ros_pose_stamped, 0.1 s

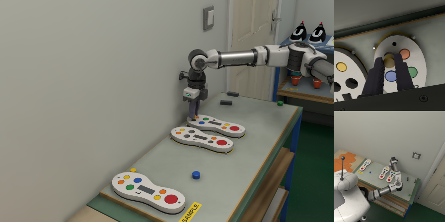R 795 191 68, 9 4 -100, 42 -91 0, 18. Base. Camera -97 833 623, 78 -45 -44, -53 -85 -5
pose: {position: {x: 0.7951, y: 0.1908, z: 0.0677}, orientation: {x: -0.975, y: -0.215, z: -0.047, w: 0.011}}
gripper: {position: 0.0175}
base: {forward: 0.0000, left: 0.0000, turn_left: 0.000}

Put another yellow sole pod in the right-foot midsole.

pose: {position: {x: 0.7951, y: 0.1908, z: 0.0567}, orientation: {x: -0.975, y: -0.215, z: -0.047, w: 0.011}}
gripper: {position: 0.0104}
base: {forward: -0.0001, left: -0.0002, turn_left: 0.000}
